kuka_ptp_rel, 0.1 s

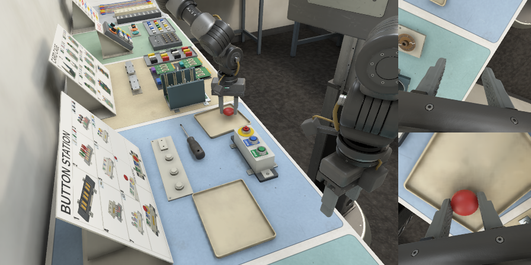R joints 77 32 -121 127 -64 -31 137, 325 -230 32, 0 0 -100, 68 -73 0, 38. L joints 101 40 -118 110 -68 1 -117, 486 292 171, 0 0 -100, -100 10 0, 56. Torso joints 865. Base. Camera 862 434 617, -41 -67 -62, -82 57 -8

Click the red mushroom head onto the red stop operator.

R: PTP_REL {A1 2.79, A2 -1.41, A3 1.05, A4 2.37, A5 -1.94, A6 2.49, A7 2.73}
R: GRIP(26.5)
L: PTP_REL {A1 -0.01, A2 0.05, A3 -0.01, A4 -0.05, A5 0.03, A6 0.02, A7 -0.10}
